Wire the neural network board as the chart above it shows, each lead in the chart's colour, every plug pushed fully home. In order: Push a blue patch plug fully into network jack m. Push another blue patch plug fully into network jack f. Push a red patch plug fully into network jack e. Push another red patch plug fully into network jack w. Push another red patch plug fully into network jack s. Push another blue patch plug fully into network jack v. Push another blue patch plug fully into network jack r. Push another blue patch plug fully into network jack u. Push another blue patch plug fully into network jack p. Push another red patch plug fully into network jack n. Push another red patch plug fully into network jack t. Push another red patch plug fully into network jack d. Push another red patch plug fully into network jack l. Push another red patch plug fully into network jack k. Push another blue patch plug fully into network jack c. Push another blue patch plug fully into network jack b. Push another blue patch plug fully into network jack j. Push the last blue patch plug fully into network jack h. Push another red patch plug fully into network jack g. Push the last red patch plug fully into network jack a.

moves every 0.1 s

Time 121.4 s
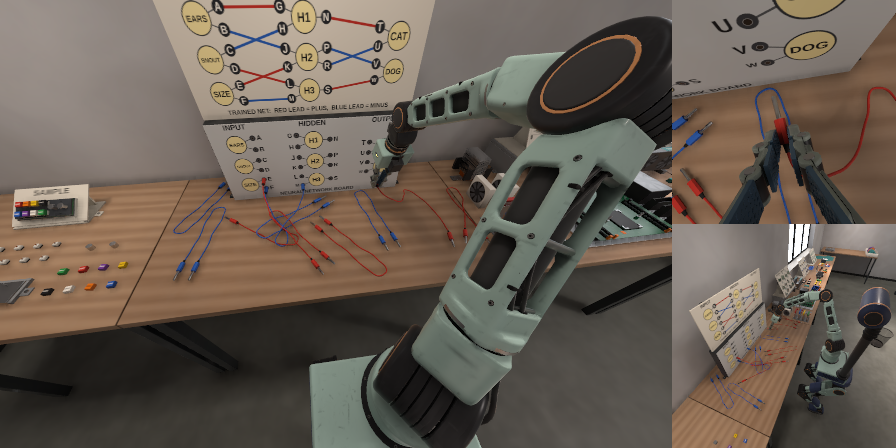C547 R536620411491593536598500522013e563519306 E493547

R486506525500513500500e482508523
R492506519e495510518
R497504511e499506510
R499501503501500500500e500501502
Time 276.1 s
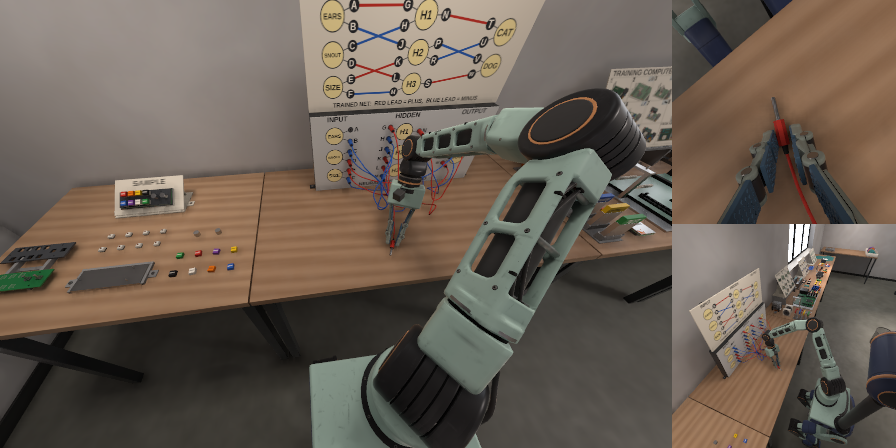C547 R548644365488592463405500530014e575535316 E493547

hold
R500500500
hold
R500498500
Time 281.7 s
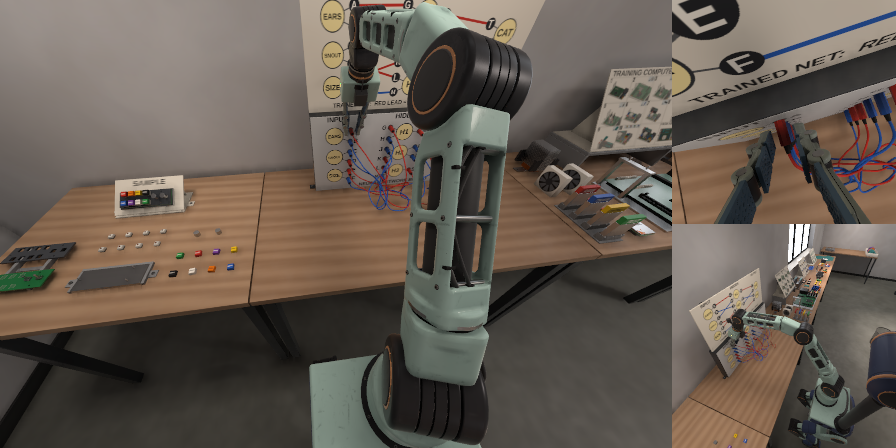C547 R514583431497593538599499511026e535521319 E493547

hold
R501491494
R502482486
R503476474
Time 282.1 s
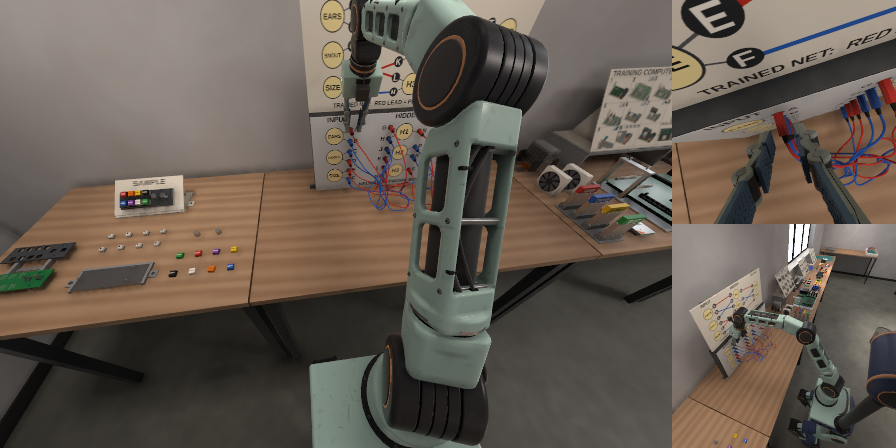C547 R515579428497593538599499510026e535519316 E493547

R505477465500500500540
R507480456500500500540
R507485452500500500540
R506491455499500500540
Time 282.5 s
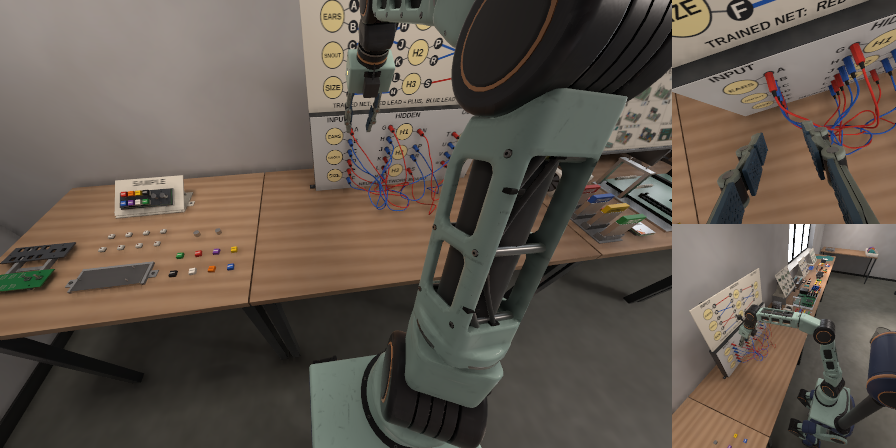C547 R518570408496592539599499510053e536508296 E493547

R506493459499500500540
R505496466499499500530
R504497474
R502499487498500500500
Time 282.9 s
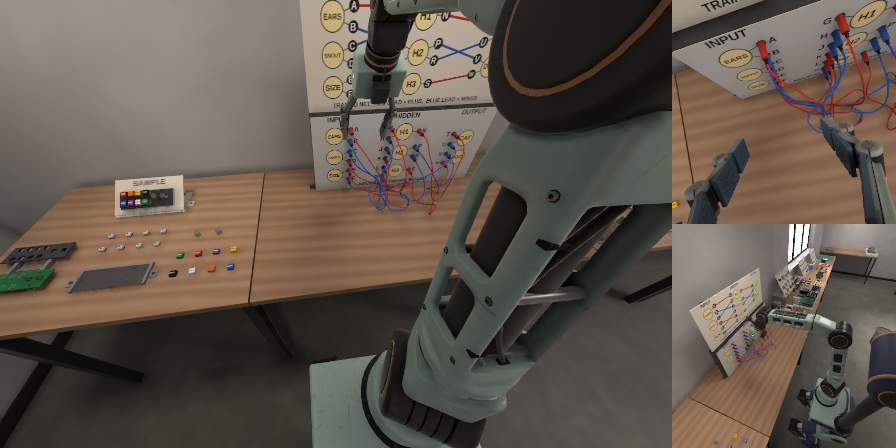C547 R520568394496592539599500511089e533503280 E493547

hold
R500501500
hold
hold
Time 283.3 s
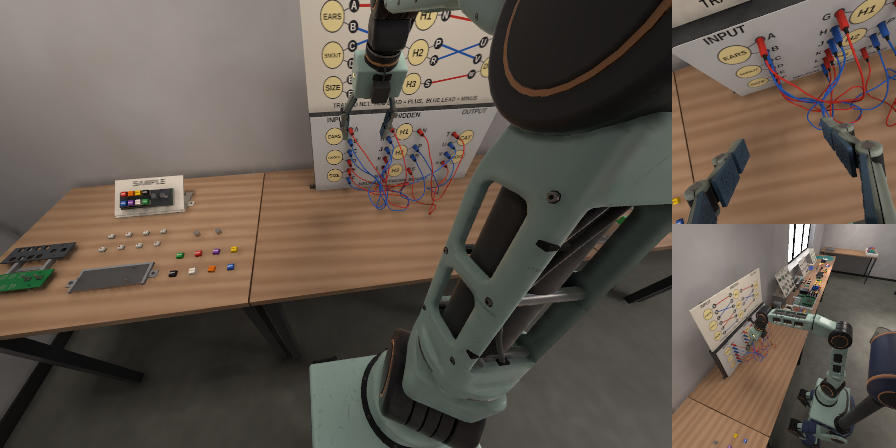C547 R520568394496592538599500511090e533503280 E493547

hold
hold
hold
hold
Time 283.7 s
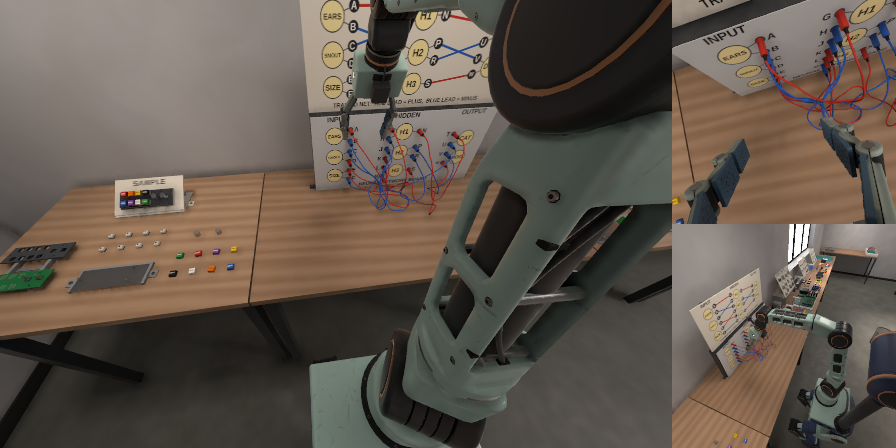C547 R520568394496593538599500511090e533503280 E493547

hold
hold
hold
hold
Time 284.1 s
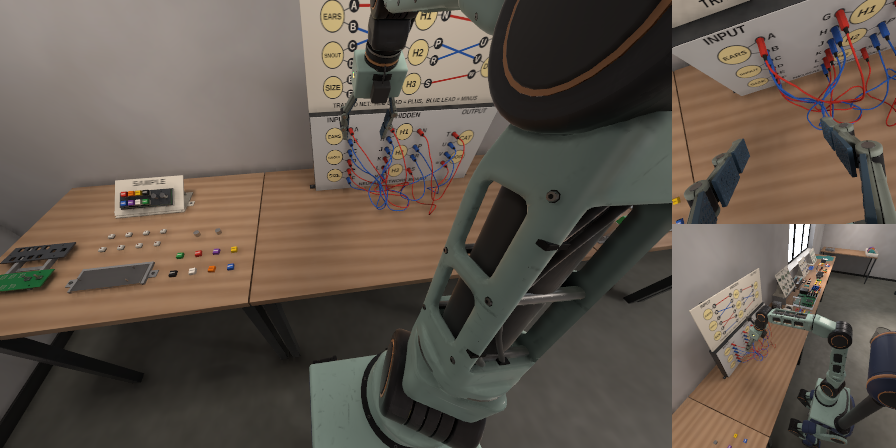C547 R520568394496593538599500511090e533503280 E493547

done
